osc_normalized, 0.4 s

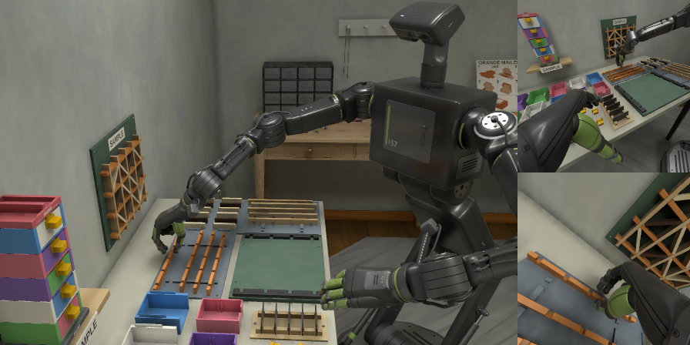R 702 -275 38, 3 -4 -100, 79 -61 5, 16, tips 15 31 125, 24 62 125, 6 62 126, -10 40 66, -21 39 59. L 534 272 146, -26 -46 -85, -70 70 -16, 96, tips 15 12 123, 21 -106 124, 4 -106 125, -13 -107 122, -28 -104 102. Base. Camera 1103 816 731, -50 -78 -38, -84 54 -2

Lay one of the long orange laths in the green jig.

[0.000, -0.001, -0.088, -0.001, 0.001, -0.013, 0.65, 0.000, 0.000, 0.000, 0.000, 0.000, 0.000, 0.000, 0.000, 0.000, 0.000, 0.000, 0.000, 0.000, 0.000, 0.000, 0.000, 0.000, 0.000, 0.000, 0.000, 0.000, -1.00, 0.000, 0.000, 0.000, 0.000, 0.000, 0.000, 0.000, 0.000, 0.000, 0.000, 0.000, 0.000, 0.000, 0.000, 0.000, 0.000, 0.000, 0.000]
